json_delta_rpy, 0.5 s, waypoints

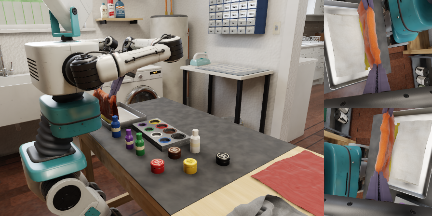R 257 53 150, -42 13 -90, 90 -4 -43, 2. L 266 231 151, -43 -12 -90, -90 4 42, 2. Base. Camera -216 -977 448, 57 76 -31, 79 -61 -3

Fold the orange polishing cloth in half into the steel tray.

{"right": {"position": {"x": -17.5, "y": 0.8, "z": 2.8}, "rotation": {"roll": 0.0, "pitch": 0.1, "yaw": 0.0}, "grip": 0.00}, "left": {"position": {"x": -18.6, "y": 1.3, "z": 3.6}, "rotation": {"roll": 0.0, "pitch": 0.2, "yaw": 0.0}, "grip": 0.04}, "base": {"forward": -0.1, "left": 0.0, "turn_left": 0.0}}
